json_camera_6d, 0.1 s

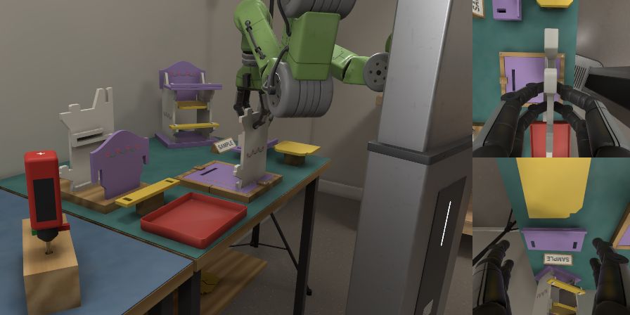R 122 -139 1349, -25 83 50, -52 32 -79, 126, tips 18 -74 147, 18 74 147, -18 74 147, -18 -74 147. L 51 -94 1057, 4 89 45, 86 19 -47, 2, tips 18 8 145, 18 -10 146, -18 -10 146, -18 8 146. Base. Camera 1179, 5 -96 -29
{"right": {"position": [0.122, -0.139, 1.349], "rotation": [0.815, 0.462, -0.351, -0.521, 0.318, -0.792], "gripper": 0.126, "thumb": [0.018, -0.074, 0.147], "index": [0.018, 0.074, 0.147], "middle": [-0.018, 0.074, 0.147], "ring": [-0.018, -0.074, 0.147]}, "left": {"position": [0.051, -0.094, 1.057], "rotation": [0.507, -0.407, 0.760, 0.861, 0.194, -0.470], "gripper": 0.002, "thumb": [0.018, 0.008, 0.145], "index": [0.018, -0.010, 0.146], "middle": [-0.018, -0.010, 0.146], "ring": [-0.018, 0.008, 0.146]}, "base": [0.000, 0.000, 0.000]}

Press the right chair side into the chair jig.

{"right": {"position": [0.122, -0.138, 1.349], "rotation": [0.815, 0.462, -0.351, -0.521, 0.318, -0.792], "gripper": 0.126, "thumb": [0.018, -0.074, 0.147], "index": [0.018, 0.074, 0.147], "middle": [-0.018, 0.074, 0.147], "ring": [-0.018, -0.074, 0.147]}, "left": {"position": [0.050, -0.103, 1.052], "rotation": [0.504, -0.410, 0.760, 0.863, 0.196, -0.466], "gripper": 0.001, "thumb": [0.018, 0.005, 0.144], "index": [0.018, -0.005, 0.143], "middle": [-0.018, -0.004, 0.143], "ring": [-0.018, 0.003, 0.143]}, "base": [0.000, 0.000, 0.000]}
